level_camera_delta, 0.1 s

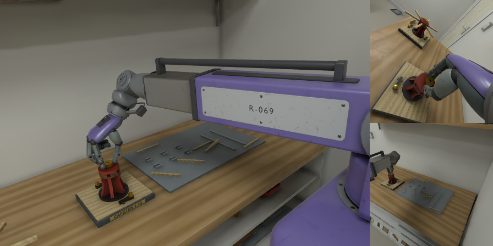R -249 367 661, 0 100 0, -84 0 -54, 23, tips 15 27 122, 23 64 123, 6 65 123, -8 31 78, -18 32 70. Base. Camera 498, -3 37 93, 100 7 0

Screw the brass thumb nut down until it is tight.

R500500500500500500483t501511497i499495499m500494499r500499496l502499496 B500500500
